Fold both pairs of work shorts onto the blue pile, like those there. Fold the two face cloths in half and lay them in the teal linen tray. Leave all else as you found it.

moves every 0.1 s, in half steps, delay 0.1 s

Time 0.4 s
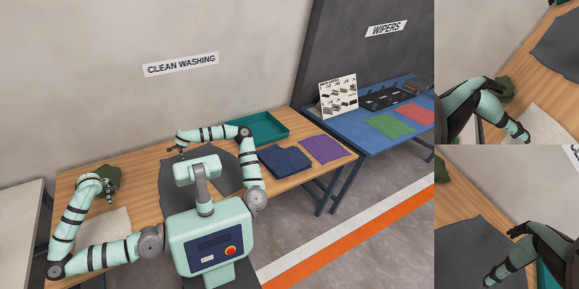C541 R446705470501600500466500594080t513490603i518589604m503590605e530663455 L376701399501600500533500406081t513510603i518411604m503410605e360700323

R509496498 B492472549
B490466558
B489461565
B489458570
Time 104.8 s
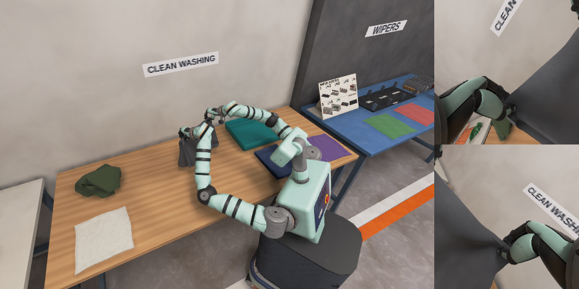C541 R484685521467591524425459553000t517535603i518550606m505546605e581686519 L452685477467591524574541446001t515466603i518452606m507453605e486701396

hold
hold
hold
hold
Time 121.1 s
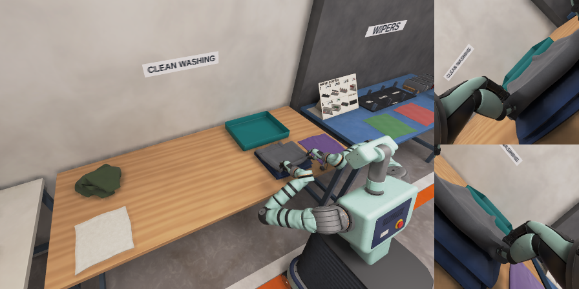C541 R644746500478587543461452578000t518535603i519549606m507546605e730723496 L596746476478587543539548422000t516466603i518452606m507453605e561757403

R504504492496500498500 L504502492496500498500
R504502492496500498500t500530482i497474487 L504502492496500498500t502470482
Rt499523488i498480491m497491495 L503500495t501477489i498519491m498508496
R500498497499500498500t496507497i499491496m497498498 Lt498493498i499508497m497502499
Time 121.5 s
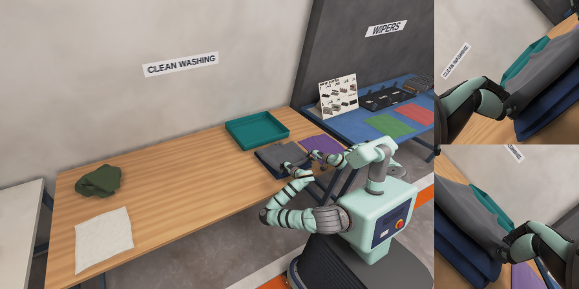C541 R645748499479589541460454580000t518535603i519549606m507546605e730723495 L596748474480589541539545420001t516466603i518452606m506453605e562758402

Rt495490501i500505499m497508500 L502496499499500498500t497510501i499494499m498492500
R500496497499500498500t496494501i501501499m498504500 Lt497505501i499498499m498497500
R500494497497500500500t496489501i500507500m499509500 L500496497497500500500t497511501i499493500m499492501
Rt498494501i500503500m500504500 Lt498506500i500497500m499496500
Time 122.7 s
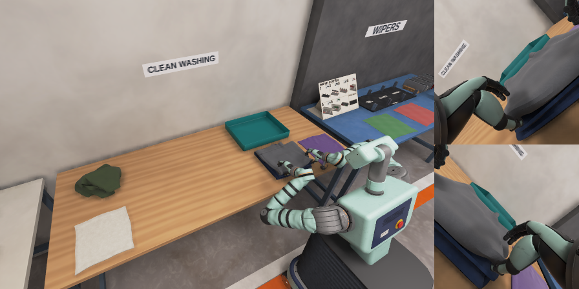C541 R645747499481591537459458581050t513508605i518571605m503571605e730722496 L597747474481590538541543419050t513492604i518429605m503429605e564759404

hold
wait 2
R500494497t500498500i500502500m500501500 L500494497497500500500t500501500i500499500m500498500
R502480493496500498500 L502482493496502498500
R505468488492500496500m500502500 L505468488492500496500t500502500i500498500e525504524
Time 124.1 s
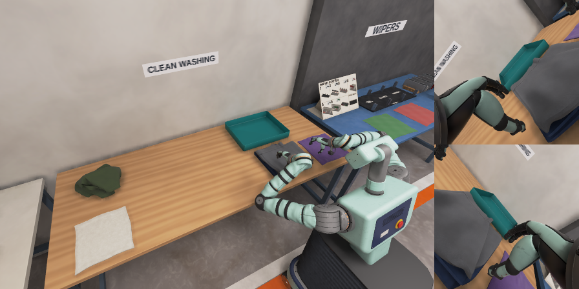C541 R649726501487596525448472581061t513503605i518576605m503576605e736707495 L591726472488596525533528410061t513497605i518424605m503424605e557741413

R515434524494486492500t500497500i500503500m500503500 L470432501490514498500t500503500i500497500m500497500e464426488
R515434524494488492500t500498500i500501500m500501500 L470434501492514499500t500502500i500499500m500499500e470432486
R515434524495488494500t500497500i500503500m500503500 L469434500492514499500t500503500i500497500m500497500e482444491
R515436521495488494500t500498500 L469434500492512499500i500498500e494458499
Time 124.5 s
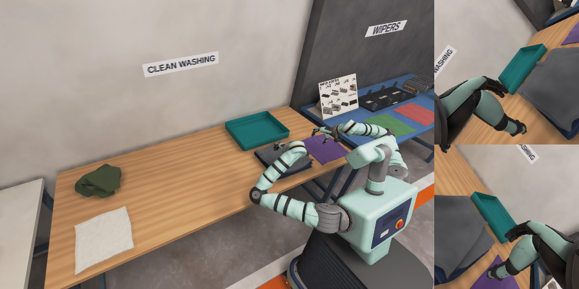C541 R653712507491598518439480576066t513500605i518579605m503579605e740700494 L584712473491598519524520405067t513500604i518421605m503421605e548722410

R511456514496492495500 L482456500494508499500
L496482498
hold
hold
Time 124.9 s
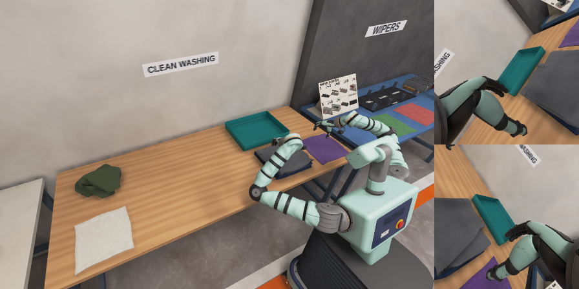C541 R654705510492599515434483574070t512498604i518580605m503581605e741696493 L581704473492599515519517403070t513502604i518419605m503419605e546715409

R500496497 L500498497
B500502500
B501506500
B503511500
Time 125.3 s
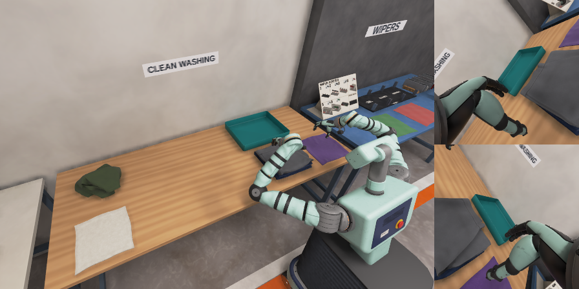C541 R654705510492598515434483574070t512498604i518580605m503581605e740696493 L580704473492598515519517403070t513502604i518419605m503419605e546715409

B504516500
B505522500
B506527500
B506531500
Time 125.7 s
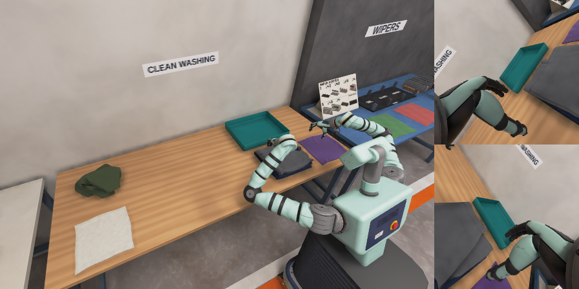C541 R646705508492598515435483574070t512498604i518580605m503581605e733696491 L572704471492598515519517403070t513502604i518419605m503419605e539716408

B507535500
B509540500
B510544500
B511548500
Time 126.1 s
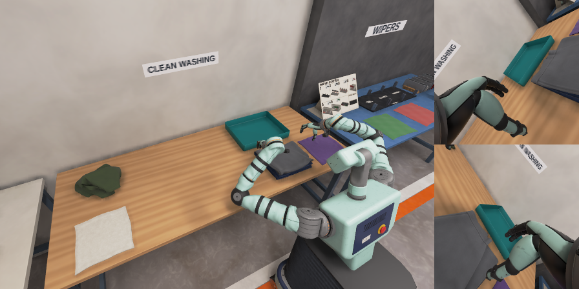C541 R630704504492598516435483574070t512498604i518580605m503581605e718696487 L556704467492598516519517403070t513502604i518419605m503419605e524715404

B511552500
B512555500
B513558500
B513561500
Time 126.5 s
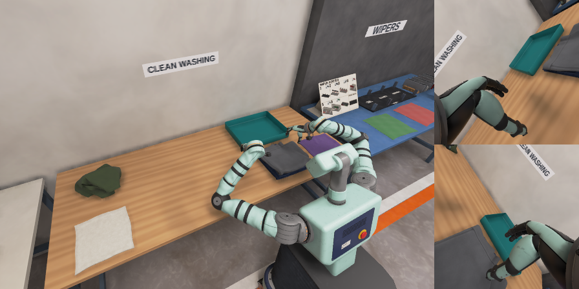C541 R606704498492598516435483574070t512498604i518580605m503581605e695696482 L532704461492598516519517403070t513502604i518419605m503419605e501715398

B514564500
B515566500
B515567501
B515569501
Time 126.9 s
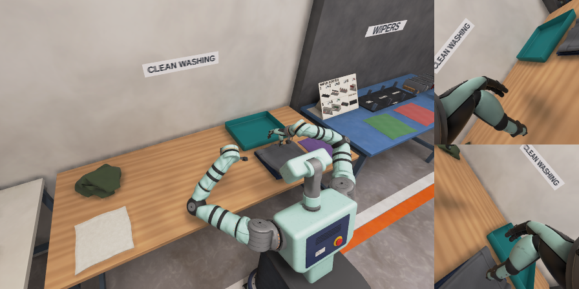C541 R577705491492598516435483574070t512498604i518580605m503581605e667696475 L503705454492598516519517403070t513502604i518419605m503419605e473715392

B515570500
B515571500
B515571500
B516571500
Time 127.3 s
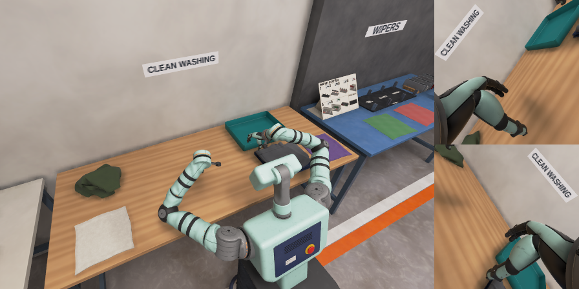C541 R546705483492598516434483574070t512498604i518580605m503581605e636696467 L472704446492598516519517403070t513502604i518419605m503419605e442715384

B516570500
B515570500
B515569500
B515567500
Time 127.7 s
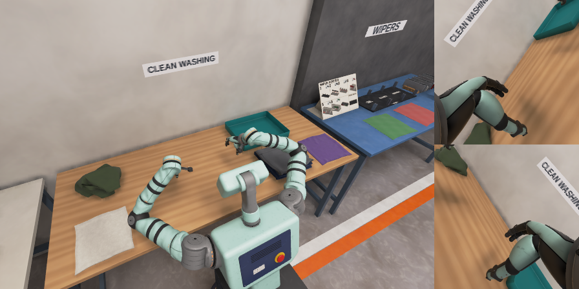C541 R514705476492599515434483574070t512498604i518580605m503581605e605696460 L441705439492598515519517403070t513502604i518419605m503419605e410715376

B514565500
B514563500
B513560500
B513558500
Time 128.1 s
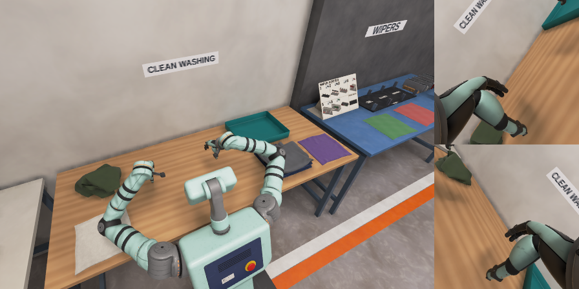C541 R486704469492598516434483574070t512498604i518580605m503581605e576696453 L412705431492598516519517403070t513502604i518419605m503419605e381715369

B512554500
B511551500
B510547500
B509543500
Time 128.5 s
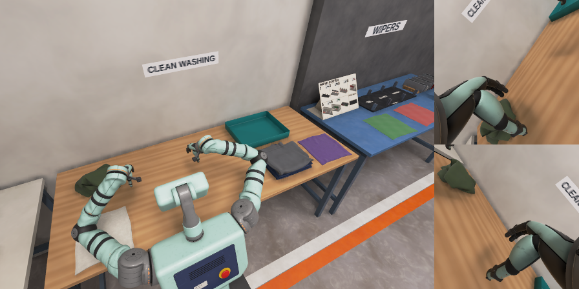C541 R462705463492598516434483574070t512498604i518580605m503581605e551696447 L388705426492598516519517403070t513502604i518419605m503419605e357715363

B509539500
B508534500
B506530500
B505525500
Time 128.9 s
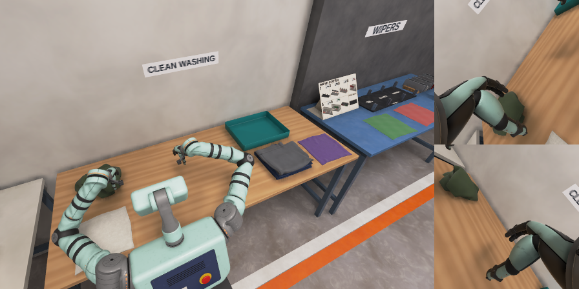C541 R445705459493598516434483574070t512498604i518580605m503581605e533696443 L371705422492598516520517403070t513502604i518419605m503419605e339715359

B505520500
B503515500
B502510500
B501505500
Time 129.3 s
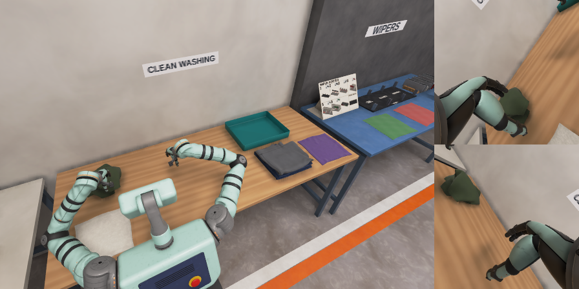C541 R437705457493598516434483574070t512498604i518580605m503581605e524696440 L363705420492598516520517403070t513502604i518419605m503419605e330715356

hold
hold
hold
hold
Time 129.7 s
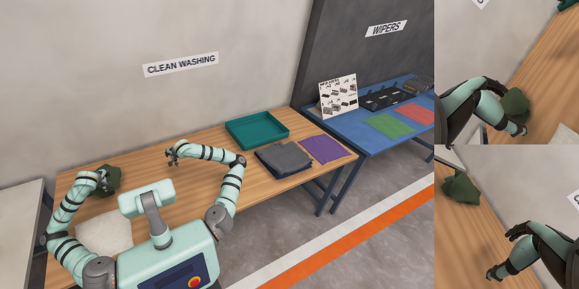C541 R437705457492598516434483574070t512498604i518580605m503581605e523696440 L363704419492598516519517403070t513502604i518419605m503419605e329715356

hold
L472506510504488502500t500499500i500501500m500501500e495508491
L444512523507476502500t500494501i500504501m501502500e494518487
L432514527507472502500t500498500i500502500e502530496
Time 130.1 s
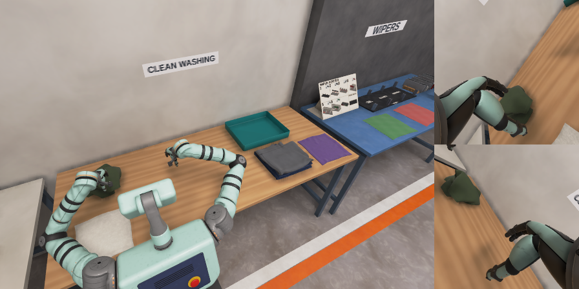C541 R437705457492598516434483574070t512498604i518580605m503581605e523696440 L359706421490598517525519405069t513501605i518420605m503419605e328716355

L432514527508470504500t500493500i500505500m500503500
L433516529509470505500t501482500i500511500m500506500
L433516529509472505500t500498500i500502500m500504500
L433516529508472504500t500496500i500504500m500504500
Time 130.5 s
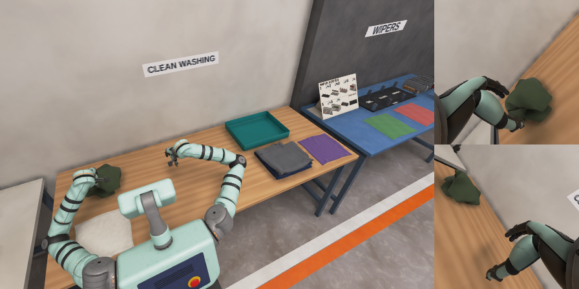C541 R437705457492598516434483574070t512498604i518580605m503581605e523696440 L341710429484597520547525415049t513489605i518429606m504425605e329723354

L435516528508470504500t499506499i500498499
L434516526509470505500
L433516529509470505500t500502500i500499500m500502500
L433516529509470505500i500501500
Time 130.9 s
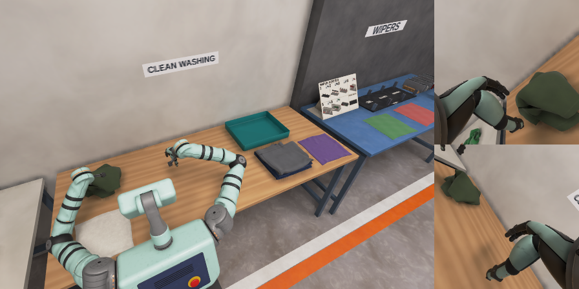C541 R437705457492598516434483574070t512498604i518580605m503581605e523696440 L328714435478595521562530427054t513494604i518428605m504427605e330725355

L435514528509472505500t500498500i500503500m500503500
L435514528509472505500t500496500i500503500m500501500
L436518526509472505500t501487499i500508500m500504500
L455534521505482503500t500498500i500502500m500501500
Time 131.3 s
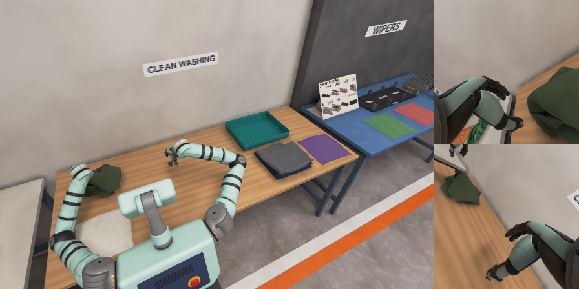C541 R437705457492598516434483574070t512498604i518580605m503581605e523696440 L313718442471593521575536444048t513491605i518430605m504429605e331726357

L477550513t500503500i500498500
L486556511
L488550510i500498500
L494530505
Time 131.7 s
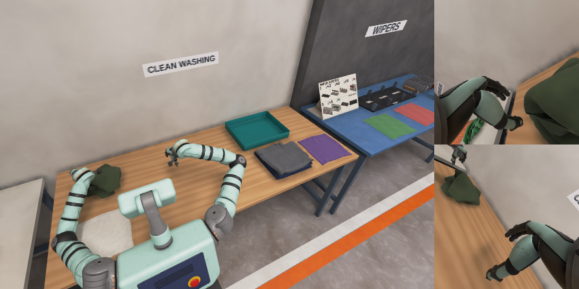C541 R437705457492598516434483574070t512498604i518580605m503581605e523696440 L307729446469593520577537449048t513490605i518430605m504430605e332729357

L499508498
hold
hold
L496510501
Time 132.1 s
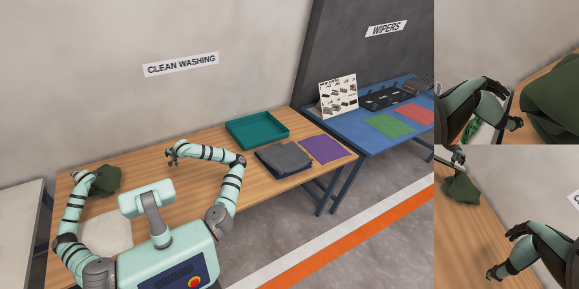C541 R437705457492598516434483574070t512498604i518580605m503581605e523696440 L306732446469593520577537449048t513491605i518430605m504430605e332730356

L493524504
L497516503
L500502500
hold
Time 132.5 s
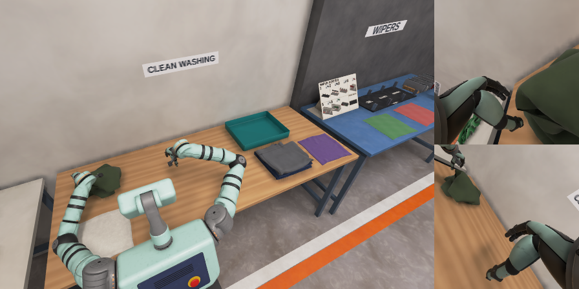C541 R437705457492598516434483574070t512498604i518580605m503581605e523696440 L305736447469593520577537449048t513491605i518430605m504430605e332731356

hold
L497506500
L494516502
L496512501
hold
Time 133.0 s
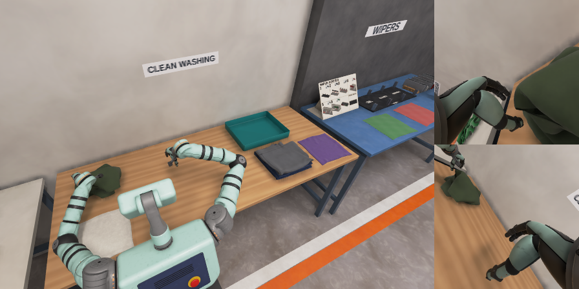C541 R437705457492598516434483574070t512498604i518580605m503581605e523696440 L304738448469593520577537449048t513491605i518430605m504430605e333732356

hold
hold
L500506500
L497514503
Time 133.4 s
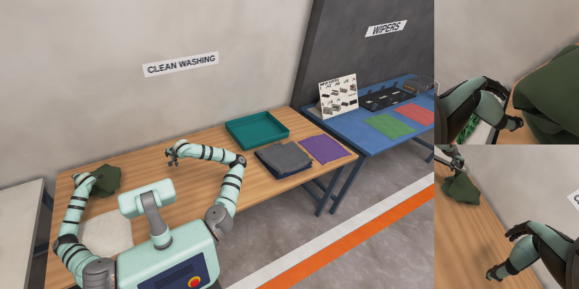C541 R437704456492598516434483574070t512498604i518580605m503581605e523696440 L304739448469593520577537449048t513491605i518430605m504430605e333732356

L496510501
hold
hold
hold
L500506500
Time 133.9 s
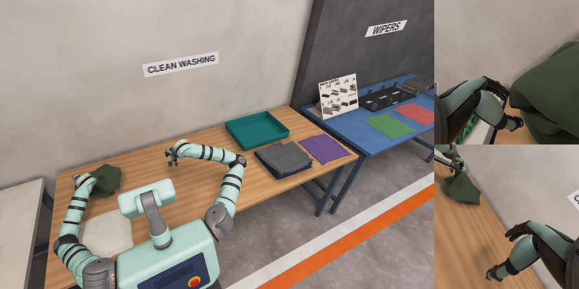C541 R437705457492598516434483574070t512498604i518580605m503581605e523696440 L303741448469593520577537449048t513491605i518430605m504430605e333733356

L496516501
L496510501
hold
hold
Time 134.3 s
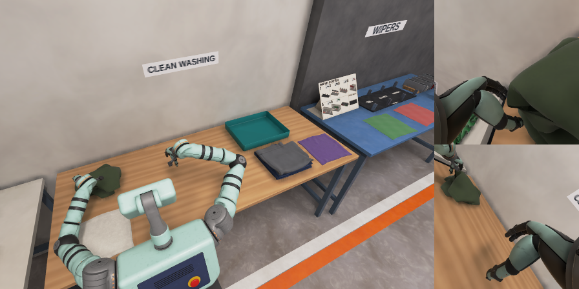C541 R437705457492598516434483574070t512498604i518580605m503581605e523696440 L302744449469593520577537449048t513491605i518430605m504430605e333734356

hold
L505498503t500498500i500501500m500501500
L509498508t500496500i500503500
L509498511t500498500i500502500m500502500
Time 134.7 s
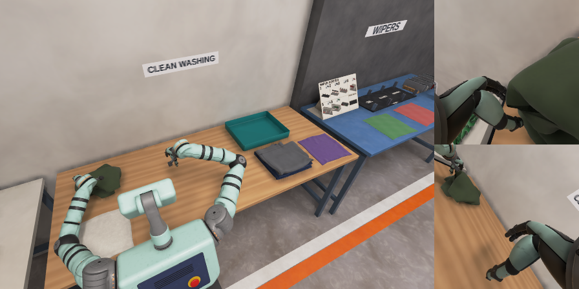C541 R437704456492598516434483574070t512498604i518580605m503581605e523696440 L302744449469593520577537449048t513491605i518430605m504430605e333734356

L509498511t500497500i500502500
L507498505t500492499i500505500m500503500
Lt500498500i500502500m500501500
Lt500494499i500505499m500503499
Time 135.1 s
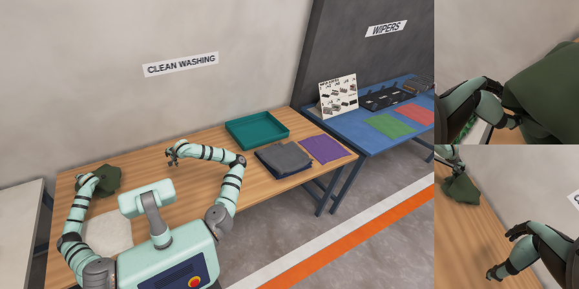C541 R437705457492598516434483574070t512498604i518580605m503581605e523696440 L304744452469593520577537449041t513486605i518434605m504433605e335733358

Lt501490498i500508499m500505499
hold
Lt500490498i500507499m500505499
Lt500494499m500504500
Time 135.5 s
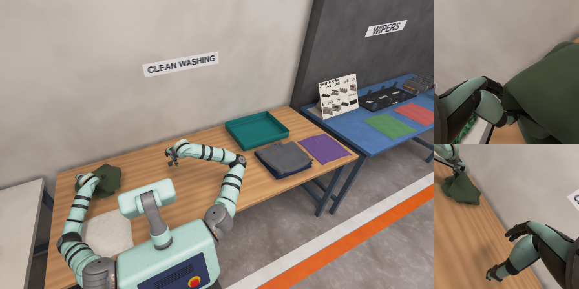C541 R437705457492598516434483574070t512498604i518580605m503581605e523696440 L304744452469593520577537449025t514477603i518441604m504437604e335734358

Lt500494499i500505499m500505500
hold
Lt500496500i500504500m500504500
Lt500496500i500504500m500503500
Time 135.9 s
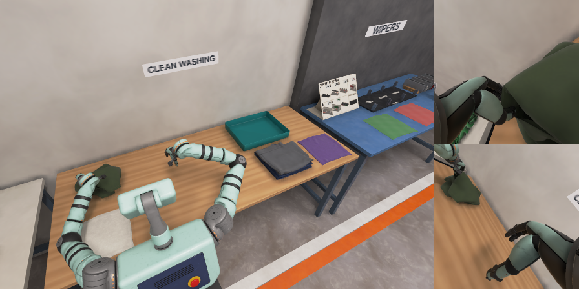C541 R437705457492598516434483574070t512498604i518580605m503581605e523696440 L304744452469593520577537449013t514470602i517447603m504443604e335733358

Lt500496500i500504500m500503500
Lt500496499i500504499m500504499
Lt500495499i500504499
Li500504499m500503500
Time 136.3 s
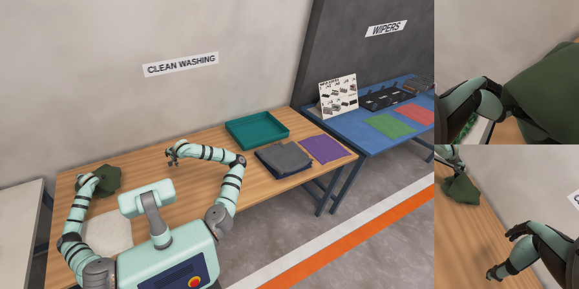C541 R437705457492598516434483574070t512498604i518580605m503581605e523696440 L304744452469593520577537449005t514467602i518451604m504446604e335733358

Lm500502500
Lt500495498i500505499m500502500
Lm500503500
Li499505499
Li499506498
Lt501494498
Lm500502499
Lt501493498
hold
Li500506498
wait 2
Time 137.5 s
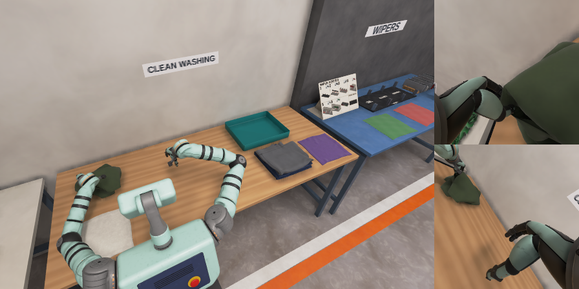C541 R437705457492598516434483574070t512498604i518580605m503581605e523696440 L304744452469593520577537449002t513466602i517451604m504451604e335733358

L502486499t502485493i500512495m500505498
L502476499t503475486i499519491m500508496
L503470497501502502500m500508496
L507464496501504502500t503475486i498520491e495482504
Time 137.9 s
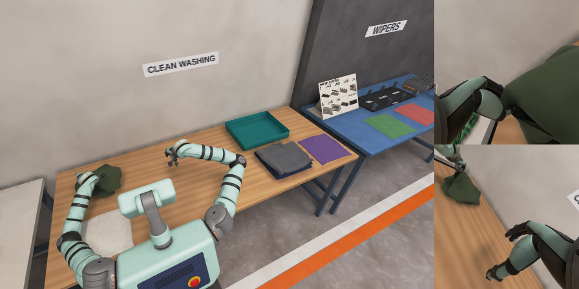C541 R437705457492598516434483574070t512498604i518580605m503581605e523696440 L304741452469593521577537449000t514465602i518452604m503453603e335733359

L512454495501506502500m501508497
L515444496501506502500t503474485i498521490
L517436496503508503500t503473485m501508497
L522432495503512503500i498522489m500508496
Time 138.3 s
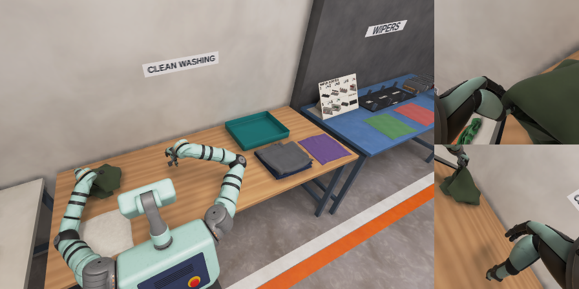C541 R437705457492598516434483574070t512498604i518580605m503581605e523696440 L307731452468592523574539446000t514465602i518452605m504454604e334729359

L522430495503512503500
L522432495503510503500t503472484m500508496
L522432495504510502500e497470505
L521430493504512502500m501509496
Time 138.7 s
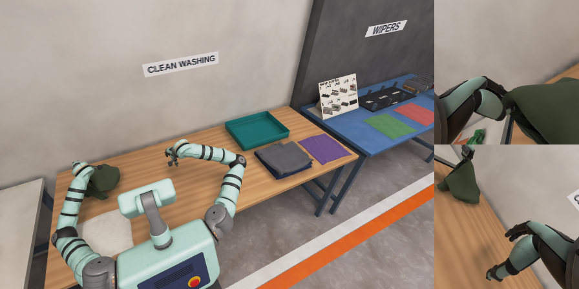C541 R437705457492598516434483574070t512498604i518580605m503581605e523696440 L311716451468591528568542440000t514465603i519452605m503454604e333724360

L519428495503510503500
L519428495503510503500
L519430495503510503500
L518430493504508502500
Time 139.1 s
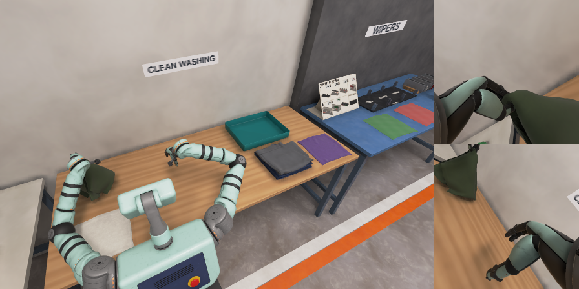C541 R437705457492598516434483574070t512498604i518580605m503581605e523696440 L316700451469589533561545435000t515465603i519452605m505454604e333715362

L518430493504508502500
L518428493503510503500
L516428494503510503500
L518428493504510502500
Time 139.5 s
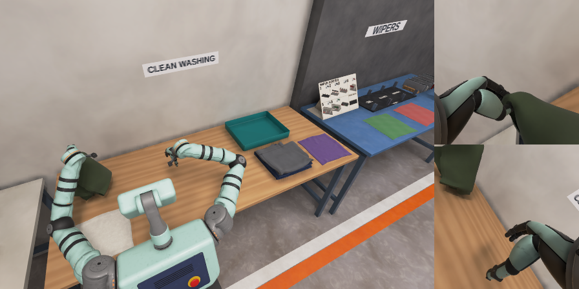C541 R437705457492598516434483574070t512498604i518580605m503581605e523696440 L319686451469588536557547433000t515465603i519452605m505454604e334709364

L518428493504508502500
L516434494503508503500
L512458495
Li497523489
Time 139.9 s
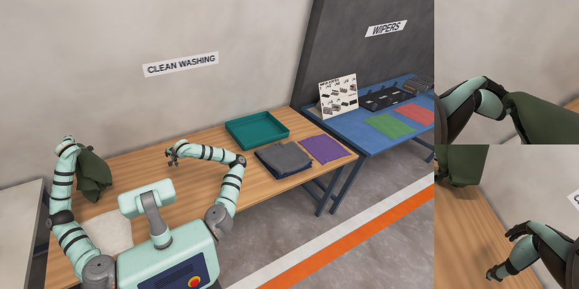C541 R437705457492598516434483574070t512498604i518580605m503581605e523696440 L322673450470587540552550430000t515465603i519452605m505455604e336701367

hold
hold
L502494496
Lt503471483
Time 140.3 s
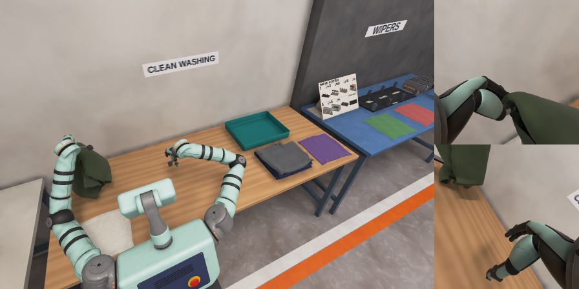C541 R437705457492598515434483574070t512498604i518580605m503581605e523696440 L322672450470587540552550430000t515466603i518452606m505455604e337700367

Li498523488
Lm499509495
hold
hold
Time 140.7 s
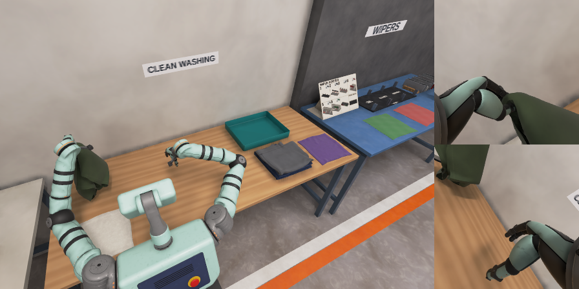C541 R437705457492598516434483574070t512498604i518580605m503581605e523696440 L322672450470587540552550430000t514466603i517452606m503456604e337700367

hold
Lt503470483
Lm502507496
hold
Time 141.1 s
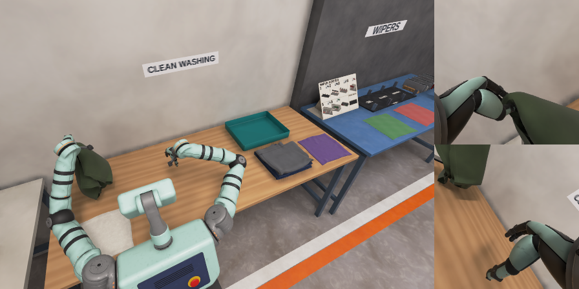C541 R437705457492598516434483574070t512498604i518580605m503581605e523696440 L322672450470587540552550430000t514465603i517452606m502456603e337700367

Li499524488
Lm501508496
hold
Lt503470483
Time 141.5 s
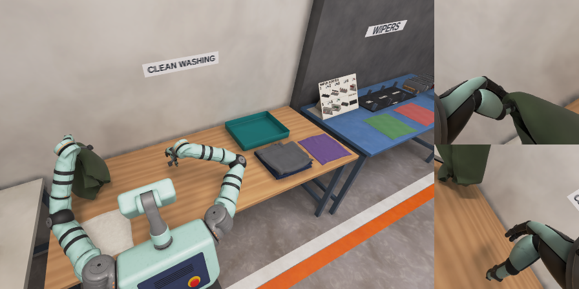C541 R437705457492598516434483574070t512498604i518580605m503581605e523696440 L322672450470587540552550430000t515465603i517452606m505456604e337700367

hold
R512504498503492503500 L519488495502506499500
R526514500504484507500 L545476492503514500500i498525487m499509495e503494500
R534518500505480512500 L560468492501518502500e507488505
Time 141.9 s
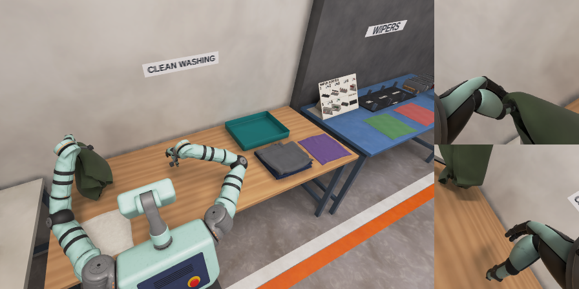C541 R438706457490598516432482571070t512498604i518580605m503581605e525697439 L325671450472587541549550429000t515465603i518451606m505456604e337700367

R537518501505478512500 L563468492501520502500e510488510
R535520502506476511500 L562472493502520499500
R533520502506476511500 L559470493502518499500t503469482
R533520502503478510500 L559470493501518502500
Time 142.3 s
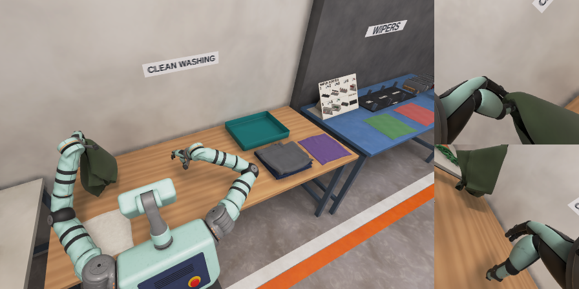C541 R445711458478596517422472557070t512498604i518580605m503581605e538706434 L339665449478586546538551423000t515465604i518452606m503457604e338697368

R535520502503478510500 L559470493501520502500
R534520500506478511500 L559470490502520499500
R533520502506478511500 L559470490502518499500
R533522502505478509500e519560476 L558468491502518499500
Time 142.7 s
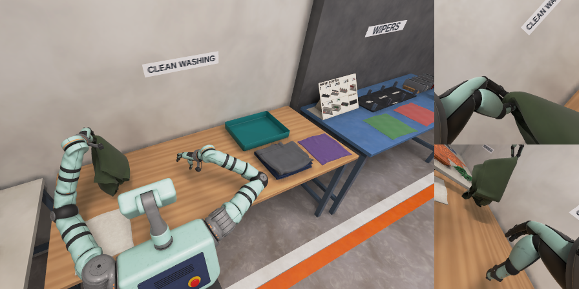C541 R452715458467593516417464541070t512498604i518580605m503581605e549713425 L352659448484585550526552419000t516465604i518452606m503459603e341694371

R533522502505478509500 L556470493500518500500
R523514502502484506500 L542478494501514502500
R509504498
hold
